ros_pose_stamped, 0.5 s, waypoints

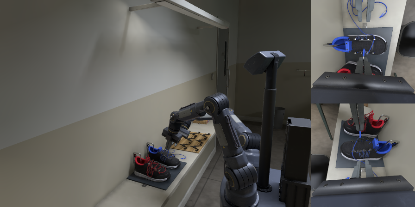R 521 -90 122, 26 66 -70, 94 0 34, 12. L 510 36 149, 34 -5 -94, -94 6 -34, 2. Base. Camera -37 1133 719, 48 -85 -23, -87 -48 -4
right_pose: {position: {x: 0.5210, y: -0.0901, z: 0.1216}, orientation: {x: -0.608, y: -0.694, z: -0.361, w: 0.131}}
right_gripper: {position: 0.0120}
left_pose: {position: {x: 0.5101, y: 0.0360, z: 0.1489}, orientation: {x: -0.674, y: 0.718, z: -0.135, w: 0.109}}
left_gripper: {position: 0.0021}
base: {forward: 0.0000, left: 0.0000, turn_left: 0.000}

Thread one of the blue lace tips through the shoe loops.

right_pose: {position: {x: 0.5217, y: -0.0901, z: 0.1206}, orientation: {x: -0.604, y: -0.694, z: -0.368, w: 0.136}}
left_pose: {position: {x: 0.5212, y: -0.0398, z: 0.1224}, orientation: {x: -0.693, y: 0.699, z: -0.138, w: 0.111}}
left_gripper: {position: 0.0001}
base: {forward: 0.0000, left: -0.0003, turn_left: 0.000}
